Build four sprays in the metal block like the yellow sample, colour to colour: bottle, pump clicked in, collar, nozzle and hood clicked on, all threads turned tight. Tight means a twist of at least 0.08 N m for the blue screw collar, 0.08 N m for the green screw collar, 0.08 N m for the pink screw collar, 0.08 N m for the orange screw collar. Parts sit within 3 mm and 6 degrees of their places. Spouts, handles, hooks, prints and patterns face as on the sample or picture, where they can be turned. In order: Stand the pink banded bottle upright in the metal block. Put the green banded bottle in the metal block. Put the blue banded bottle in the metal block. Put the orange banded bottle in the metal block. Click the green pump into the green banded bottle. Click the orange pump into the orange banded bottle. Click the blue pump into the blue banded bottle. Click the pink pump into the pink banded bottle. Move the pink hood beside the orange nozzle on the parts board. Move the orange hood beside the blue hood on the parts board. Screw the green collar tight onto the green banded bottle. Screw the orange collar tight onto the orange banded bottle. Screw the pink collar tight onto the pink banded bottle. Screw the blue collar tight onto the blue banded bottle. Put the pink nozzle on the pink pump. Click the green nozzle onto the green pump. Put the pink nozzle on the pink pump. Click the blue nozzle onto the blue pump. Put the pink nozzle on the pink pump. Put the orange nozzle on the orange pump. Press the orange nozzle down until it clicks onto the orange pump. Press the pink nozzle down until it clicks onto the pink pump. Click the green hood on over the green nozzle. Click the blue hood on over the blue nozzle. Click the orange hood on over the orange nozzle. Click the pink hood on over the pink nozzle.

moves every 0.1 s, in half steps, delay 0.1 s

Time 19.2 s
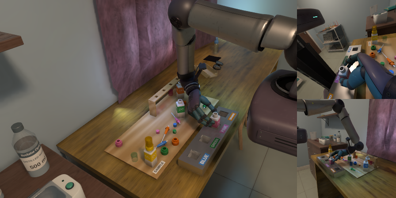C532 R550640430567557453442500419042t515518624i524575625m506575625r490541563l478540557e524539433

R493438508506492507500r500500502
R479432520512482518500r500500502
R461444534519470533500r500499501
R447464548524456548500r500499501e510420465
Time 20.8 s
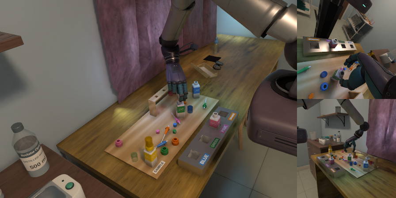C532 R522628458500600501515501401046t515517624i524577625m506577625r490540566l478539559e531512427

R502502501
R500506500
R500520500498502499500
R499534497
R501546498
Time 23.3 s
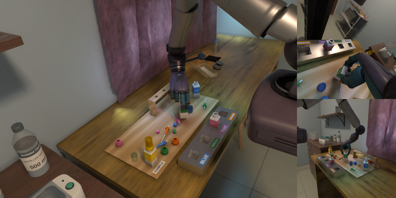C532 R525633447500600500496500400027t515525624i523567625m507567625r490540558l479541553e532509426

R563484342498574499500e556422466
R558510359498566499500
R548520390498552499500r499502499
R533518427498534499500
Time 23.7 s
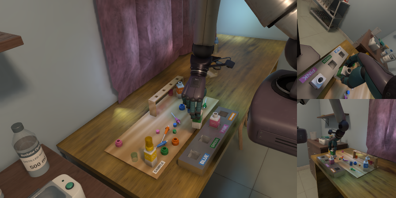C532 R535628420500600500455500411027t515525624i523567625m507567625r491541557l478542551e541494418

R518510460498518499500
hold
R504500495500502500500
hold
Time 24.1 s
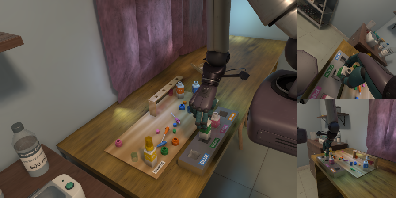C532 R539630411500600500442500419027t515525624i523567625m507567625r490542556l478542551e543493420

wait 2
R500500500
hold
R498508499
R500516500498500499500
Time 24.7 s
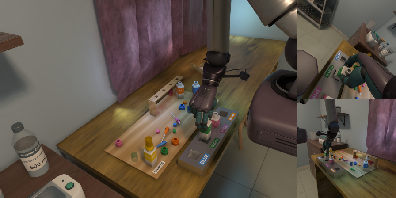C532 R539631411500600500442500419027t515525624i523567625m507567625r490542556l478542551e543493420

R500526500
R501532498
R503536499
R503536499
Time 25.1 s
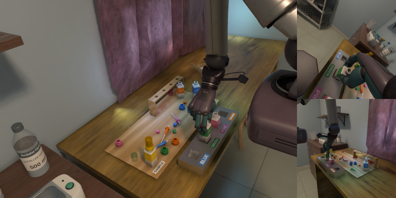C532 R538634411501600499441500419027t515525624i523567625m507567625r490542556l478542551e541497423

R502526501
R503516499t501510498i500495499m499494498
Rt500504500i500498500m500498500
Rt500499500i500501500m500501500
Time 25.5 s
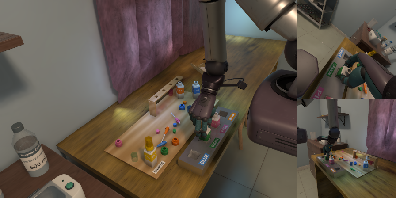C532 R538639411501600499442500419027t515525624i523567625m507567625r490542556l478542551e539502426

Rt500497500i500503500m500503500
Rt500495500i500505500m500505500
Rt500494500i500507500m500508500r500500503l501498502
Rt500496500i500505500m500505500r500499504l500498505
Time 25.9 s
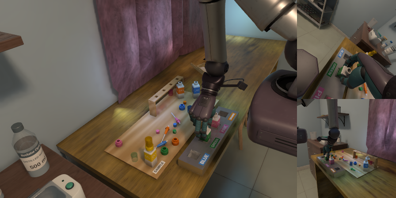C532 R539640411501600499441500419033t515522624i524570625m506570625r490542556l478542551e539502426

Rr500498507l500499504
Rl500499503
R500492500r500500504
R500480500r500500502l500500502
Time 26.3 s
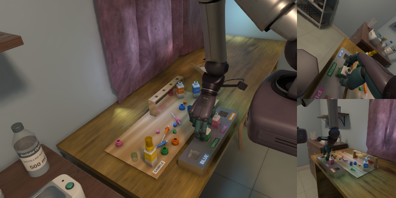C532 R539640411501600499441500419042t515518624i524575625m507575625r490540562l478540555e539502426

R502456507500496500500r500500502l501500502
R504426523500494500500r500500502
R506420556502484501500l501500502
R508436600502474501500r500500501
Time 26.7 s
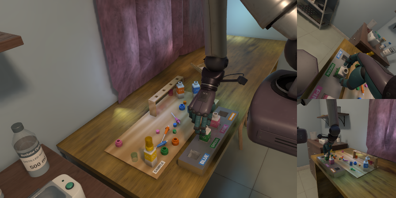C532 R538634412501600499443500418042t515518624i524575625m507575625r490540565l479539558e541496422

R512466638500464500500t500498500i500502500m500502500l500500502
R514488665501458498500
R515502674501456498500
R514506676501456498500
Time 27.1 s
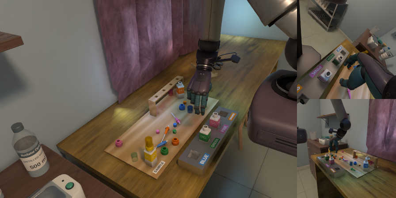C532 R540625432500600500459500409045t515517624i524576625m507577625r490540566l479539560e543495422

R514508676500454500500
R514508676502454501500
R513508673502454501500
R514508671502456501500
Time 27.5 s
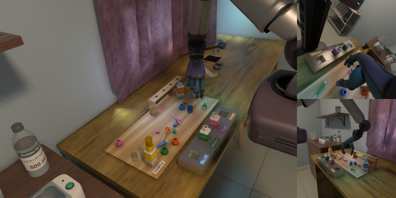C532 R542627463500600499485499401046t515516624i524577625m507577625r490540566l479539560e541508435

R511506653502460501500e505606564
R510504622502468501500e506592550
R505502579502478501500
R501500541
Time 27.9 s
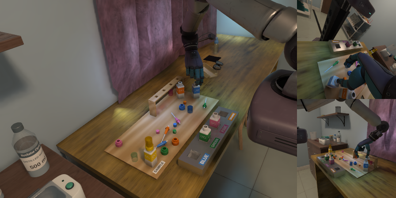C532 R544628490500600499509499400046t515516624i524577625m507577625r490540566l479539560e543525446

hold
hold
hold
hold
hold
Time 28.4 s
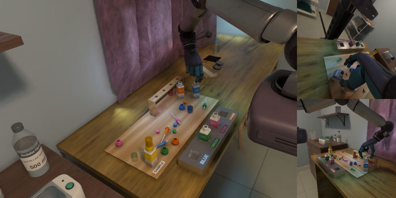C532 R544628495500600500513500401046t515516624i524577625m507577625r490540566l479539560e544530448

hold
R499498497
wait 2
R501500496
R501506496
R501520496
R501534496
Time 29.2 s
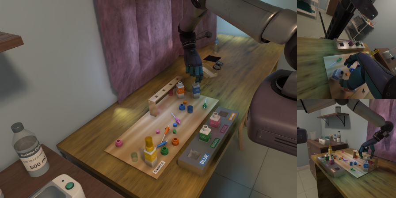C532 R544628495500600500513500401046t515516624i524577625m507577625r490540566l479539560e543530448

R503546497
R503550499t500506500i500495500m500495500
R501544498
R501532498i500495500m500495500
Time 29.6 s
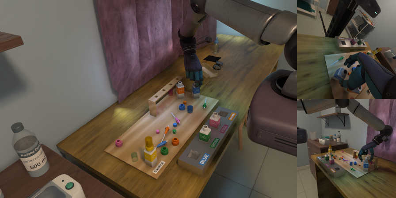C532 R544635495500600500513500401045t515517624i524576625m507577625r490540566l479539560e543534450

R501518498t500504500i500495500m500495500
Rt500504500i500495500m500495500
Rt500504500i500495500m500495500
Rt500504500i500495500m500494500
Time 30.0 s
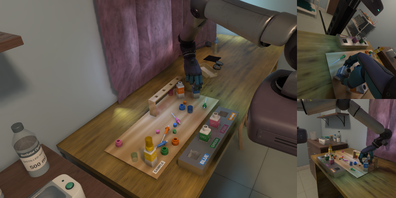C532 R544640495500600500513500401031t515523624i524569625m507570626r490540566l479539560e543538450

Rt500502499i500499499m500498499
Rt501508498i499497499m500497498r500500498l500500498
Rt501514496i499495498m499495497r500500497l501500497
Rt501515497i499494499
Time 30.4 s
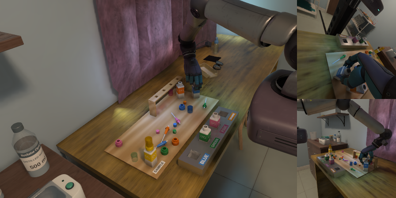C532 R544640495500600500513500401029t515523624i524568625m507567625r490540566l478539560e543538450

Ri499493499m500494498r500500497l501501497
Rr500500497
R500496494l500500498
R498492484500502500500r500500497l500500498
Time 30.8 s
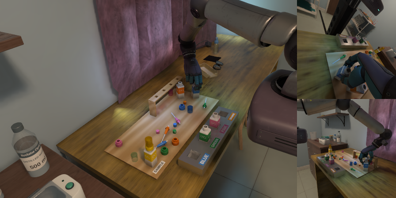C532 R544640495500600500513500401027t515525624i523568626m507568625r490540562l479540556e543538450

R494480457500508500500
R487462419500516500500r500501497l500501498
R482444383500524500500e474390436
R477432357500530500500r500501498l500501498e478374420
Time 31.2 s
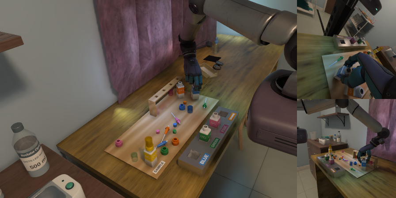C532 R543637489500600500509500400027t515525624i523567626m507568625r490540559l479540554e541531447

R475426342500534500500
R472424336500534500500
R473422334498536499500r500501499l500501499
R473422334498536499500
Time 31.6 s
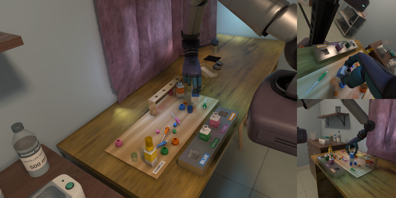C532 R538625464500600501491501400027t515525624i523567626m507568625r490541557l478541552e537509432

R475430335497536501500
R475442335497534501500m499494498r499501499
R474466337497534501500
R474496337498534499500
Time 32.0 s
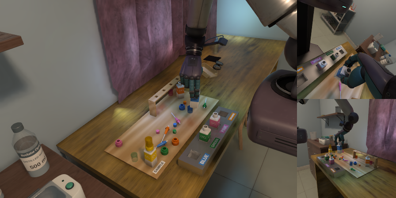C532 R533613436500600501470501405027t515525624i523567626m507568625r490542556l478542551e541490412

R473536339498534499500
R475574342497534501500
R480594361500530500500
R487590392500524500500
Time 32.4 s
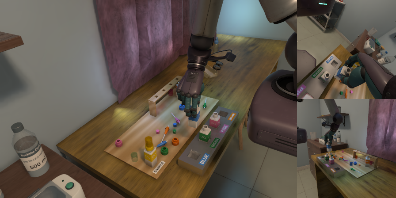C532 R528617408500600500452500412027t515525624i523568626m506568625r490543556l478542551e542485401

R494566429500516500500
R498538462
hold
hold
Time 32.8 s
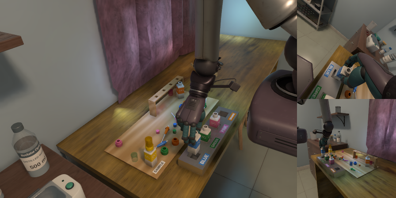C532 R526630393501600500442501419027t515525624i523568626m506568625r490543556l478542551e534492402

hold
hold
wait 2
R503500503
Rt500513497i500493498
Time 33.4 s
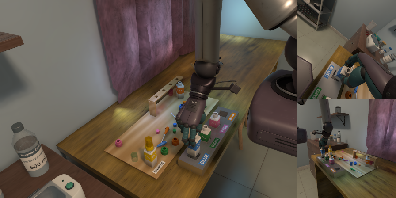C532 R525630392500600500442500419027t515525624i523568626m506568625r490543556l478542551e533493403

hold
R504498501
hold
hold
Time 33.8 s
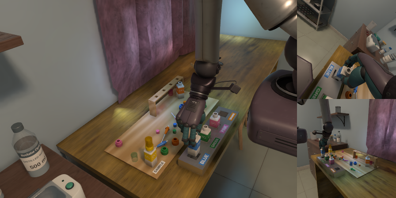C532 R526630393500600500442500419027t514525624i524567625m506568625r490543556l478542551e533493403

R502500501499500497500
R500502500
R500508500498502495500
R500514500496502494500
R500524500
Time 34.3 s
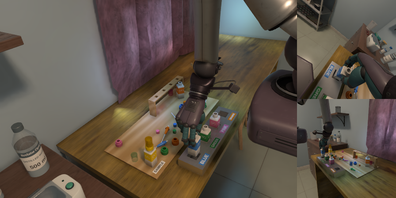C532 R526631393502600499441501419027t514525624i524567625m506568625r490543556l478542551e533493403

R500532500
R502536501
R502534501
R502526501
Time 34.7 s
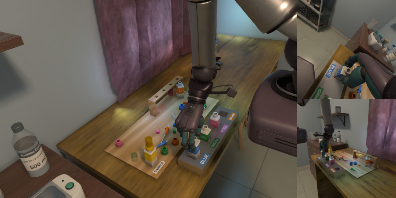C532 R525636393504600498441501419027t514525624i524567625m506568625r490543556l478542551e529498405

R503516499t501510498i499495499m500496499
Rt500503500i500498500m500499500
R503502499500498500500t500499500i500501500m500501500
Rt500497500i500503500m500503500
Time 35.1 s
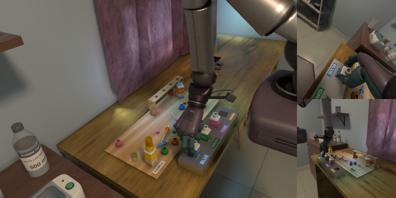C532 R525639393504600498441500419028t514525624i524567625m506568625r490543556l478542551e527502407

Rt500495500i500505500m500505500
Rt500494500i500508500m500507500r500500503l501498503
Rt501496500i500505500m500505500r500499504l500499503
Rr500498507l500499504
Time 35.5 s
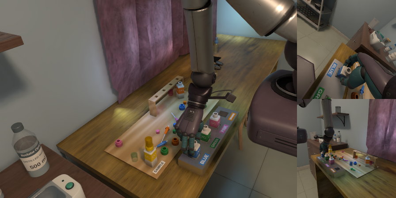C532 R525640393504600498442501419038t514520624i524572626m506573625r490543556l478542551e526502407

Rr500499504l500499502
R504496501r500501504l501497504
R504484501r500500502l501498503
R502468501r500500502l501499504
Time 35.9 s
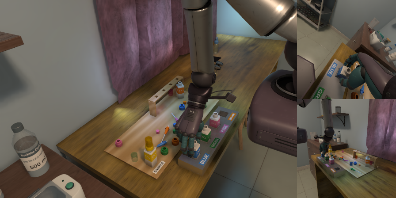C532 R525640393504600498442501419042t515518624i524575626m506575625r490541563l478540556e526502407

R502448501l501500502
R503436499r500500501
R503448499r500499501
R502470501
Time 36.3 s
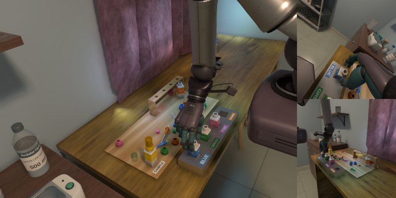C532 R525632393504600498442501419042t515518624i524575626m506575625r490541565l479538559e532495403

Rr500499501
hold
hold
hold
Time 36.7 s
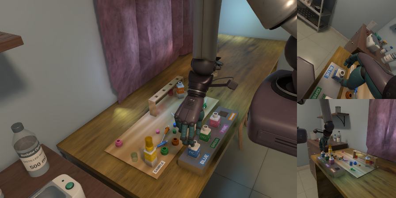C532 R525629393504600498442501419042t515518624i524575626m506576625r490540566l479538559e534491402

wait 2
Ri499502500m500499500
Rt500493501i498509501m499491497
Rt500482501i495520501m499475479
Rt500474500i494526499m500469459
Rt500476498i493521497m500478458
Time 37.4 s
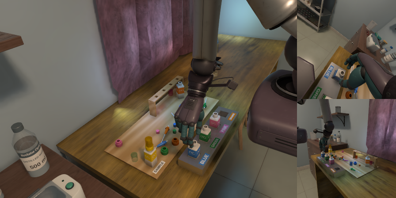C532 R525629393504600498442501419048t515511625i522584627m506565620r490540566l479538559e534491402

Ri496512497m500492474
Rm501500487
Rm501500494
Rm501500496
